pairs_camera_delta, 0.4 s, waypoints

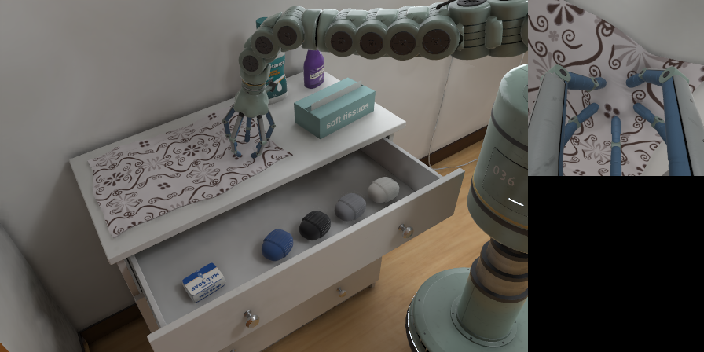R -49 -82 1245, -11 70 70, -1 70 -71, 55, tips 0 -33 192, 33 -11 191, 20 27 191, -20 28 192, -32 -10 192. Camera 923, -9 -75 -65

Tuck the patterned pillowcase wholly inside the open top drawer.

position x=+1 y=+4 z=+3 rotation rx=+0.3 ry=+0.0 rz=-0.3 grip=-40 thumb thumb_x=+0 thumb_y=+22 thumb_z=+0 index index_x=-20 index_y=+7 index_z=+0 middle middle_x=-12 middle_y=-16 middle_z=+0 ring ring_x=+13 ring_y=-17 ring_z=+0 little little_x=+20 little_y=+7 little_z=+0
